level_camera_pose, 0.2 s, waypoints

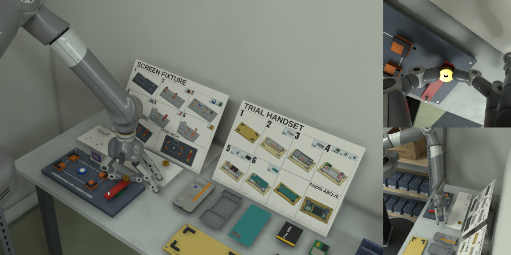R -144 916 975, 0 100 0, 100 0 -9, 18, tips 0 -23 158, 30 105 172, 0 18 160, -30 103 172. Base. Camera 964, 5 58 82, 100 -8 0
R464729494500600500600500491018t500500500i500500500m500500500r500500500 B500500500

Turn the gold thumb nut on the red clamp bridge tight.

R464729493500600500588500452004t500511495i500496502m500481490r500493504
